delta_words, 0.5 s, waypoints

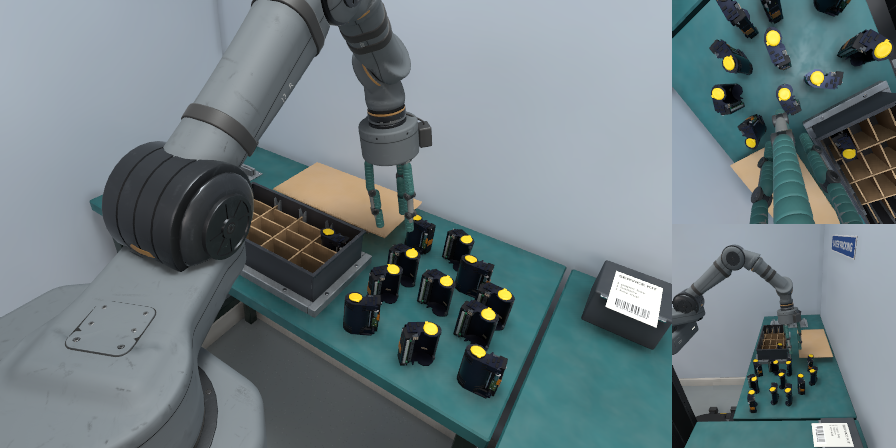R 137 491 714, 20 98 -1, -42 7 -91, 52. Base. Camera 613, 2 58 81, 100 -4 0

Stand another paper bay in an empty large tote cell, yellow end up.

R right 139 down 7 away 12 tipaway 1 ccw 18 tipleft 8 B500500500
